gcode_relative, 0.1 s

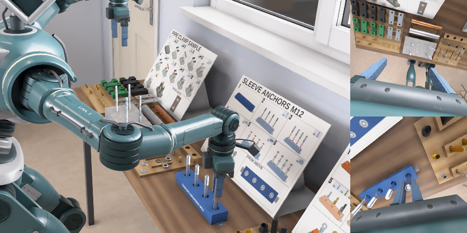R 455 -442 852, -1 0 -100, -27 -96 0, 15. L 402 253 1089, 0 0 -100, 0 -100 0, 110. Base. Camera -84 -1330 1547, 38 82 -42, 92 -40 4

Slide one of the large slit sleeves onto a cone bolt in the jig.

T1 G91 G1 X0.6 Y-0.1 Z-0.5 A0.0 B0.0 C0.0 S0.1
